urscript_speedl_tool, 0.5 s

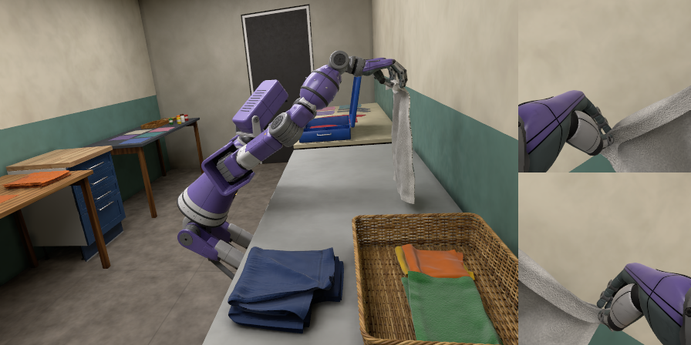R 470 127 1304, 58 81 -8, 79 -58 -17, 3, tips 12 40 123, 22 57 125, 5 60 126, -13 52 122. L 515 125 1523, 57 81 -12, -79 59 16, 0, tips 19 -43 123, 21 -60 126, 4 -55 124, -13 -52 121. Base. Camera 608, -3 28 96, 99 12 0

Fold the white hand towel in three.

speedl(in_tool([-0.002, -0.026, 0.021, 0.00, 0.00, 0.00]), a=5) # right
rq_move(255) # right
set_thumb([0.000, 0.000, 0.000]) # right
set_index([0.000, 0.000, 0.000]) # right
set_middle([0.000, 0.000, 0.000]) # right
set_ring([0.000, 0.000, 0.000]) # right
speedl(in_tool([0.000, 0.025, 0.022, -0.01, -0.01, 0.01]), a=5) # left
rq_move(255) # left
set_thumb([0.000, 0.000, 0.000]) # left
set_index([0.000, 0.000, 0.000]) # left
set_middle([0.000, 0.000, 0.000]) # left
set_ring([0.000, 0.000, 0.000]) # left
set_base([0.000, 0.000, 0.000])
